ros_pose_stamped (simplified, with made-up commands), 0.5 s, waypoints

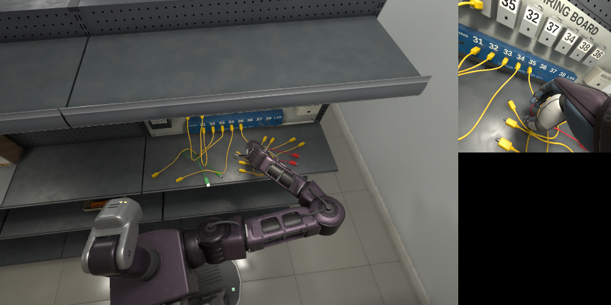R 403 -383 1158, 18 20 -96, 87 -49 6, 25, tips 13 21 104, 18 58 105, 3 58 105, -10 58 102, -23 60 92. Base. Camera -42 -179 2001, 48 -14 -87, -28 -96 -1
pose: {position: {x: 0.4029, y: -0.3834, z: 1.1575}, orientation: {x: -0.855, y: -0.501, z: -0.128, w: 0.039}}
gripper: {position: 0.0248}
thumb: {thumb_x: 0.0127, thumb_y: 0.0207, thumb_z: 0.1040}
index: {index_x: 0.0176, index_y: 0.0582, index_z: 0.1047}
middle: {middle_x: 0.0035, middle_y: 0.0580, middle_z: 0.1052}
ring: {ring_x: -0.0103, ring_y: 0.0584, ring_z: 0.1020}
little: {little_x: -0.0234, little_y: 0.0604, little_z: 0.0920}
base: {forward: 0.0000, left: 0.0000, turn_left: 0.000}

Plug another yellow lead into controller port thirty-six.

pose: {position: {x: 0.4013, y: -0.3862, z: 1.1130}, orientation: {x: -0.848, y: -0.513, z: -0.132, w: 0.032}}
gripper: {position: 0.0246}
thumb: {thumb_x: 0.0127, thumb_y: 0.0208, thumb_z: 0.1041}
middle: {middle_x: 0.0034, middle_y: 0.0578, middle_z: 0.1051}
little: {little_x: -0.0235, little_y: 0.0605, little_z: 0.0920}
base: {forward: 0.0000, left: -0.0001, turn_left: 0.000}
